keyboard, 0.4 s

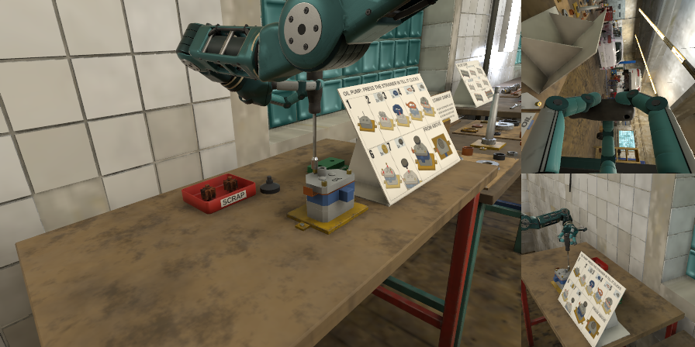R 103 53 690, 97 9 23, 20 -82 -54, 31, tips 0 -21 150, 19 11 150, -25 15 150. Base. Camera 346, -3 34 94, 100 8 0

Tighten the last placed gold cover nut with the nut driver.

> a1 r6 q2 x15
